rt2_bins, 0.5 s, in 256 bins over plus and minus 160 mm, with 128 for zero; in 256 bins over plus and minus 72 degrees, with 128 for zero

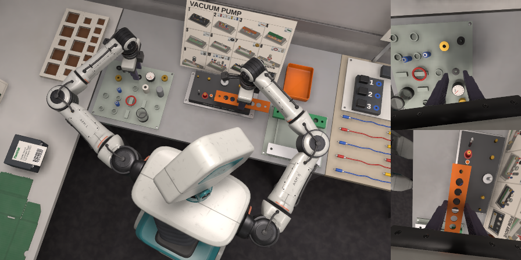R 474 0 970, -1 0 -100, 98 22 -1, 45. L 421 449 905, 0 0 -100, 95 31 0, 40. Base. Camera -69 -76 2267, 26 14 -96, 45 -89 -1

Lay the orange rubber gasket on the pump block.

0 125 191 119 128 128 128 185 128 128 128 128 128 128 175 128 128 128
